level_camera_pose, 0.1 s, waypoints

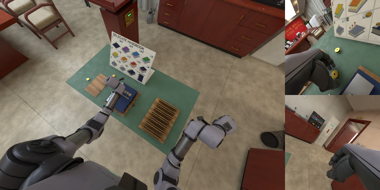R 441 584 82, 37 91 17, 83 -41 37, 15, tips 15 31 125, 22 61 125, 5 62 125, -12 62 121, -31 63 110. L -260 788 432, 1 100 0, 64 0 -77, 37, tips 15 -21 124, 23 -73 125, 5 -73 125, -11 -40 66, -27 -38 60. Base. Camera 807, 0 92 39, 100 0 0
R610646271537591517583459537015t500500500i500500500m500500500r500500500l500500500 L435697358501600500564500423037t500500500i500500500m500500500r500500500l500500500 B500500500

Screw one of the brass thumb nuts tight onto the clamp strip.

R610646270537591517584459537016m500501500r500499500 L435699358500600500564500423037m500501500
